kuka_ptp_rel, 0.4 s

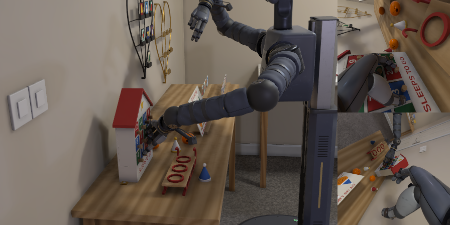R joints 104 58 -56 121 114 -80 -25, 397 -149 433, 43 0 -90, 0 100 0, 72, tips 15 3 125, 23 90 125, 6 90 126, -10 40 66, -22 39 60. L joints 72 71 -93 97 131 -29 -118, 567 292 90, 68 -9 -73, 11 99 -1, 72, tips 15 -3 125, 24 -91 126, 7 -90 125, -10 -40 66, -22 -39 59. Torso joints 641. Base. Camera 347 1759 667, 9 -95 -29, -100 -8 -4

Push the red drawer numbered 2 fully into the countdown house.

R: PTP_REL {A1 0.05, A2 0.09, A3 0.07, A4 0.13, A5 0.07, A6 0.00, A7 0.07}
R: GRIP(72.4)
L: PTP_REL {A1 -0.98, A2 7.18, A3 0.09, A4 9.09, A5 -2.76, A6 1.81, A7 2.22}
L: GRIP(71.5)
L: SET_index({index_x -0.6, index_y 0.6, index_z -1.1})
L: SET_middle({middle_x 0.4, middle_y -0.1, middle_z -1.1})
